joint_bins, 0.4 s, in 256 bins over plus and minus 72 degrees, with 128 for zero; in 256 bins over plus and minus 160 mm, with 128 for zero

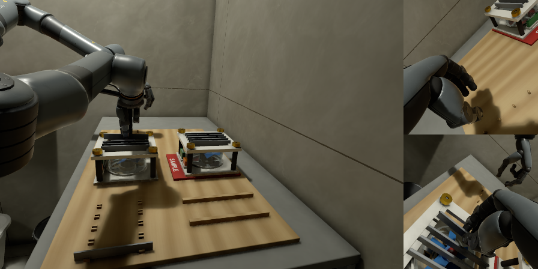R joints 64 34 -62 109 81 -58 -12, 463 136 945, 0 7 -100, -4 100 7, 0, tips 17 39 123, 24 54 124, 6 53 124, -14 42 56. L joints 39 116 -58 125 87 -28 24, 508 417 971, 0 0 -100, -99 17 0, 30, tips 17 -23 123, 26 -70 125, 6 -70 125, -13 -40 67. Torso joints 635. Base. Camera 500 -567 1171, 26 92 -31, 97 -25 7

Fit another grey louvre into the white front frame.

128 128 128 127 130 127 125 0 128 128 128 128 128 128 128 128 128 128 128 128 128 128 128 128 128 128 128 79 128 128 128 128 128 128 128 128 128 128 128 128 128 128 128 128
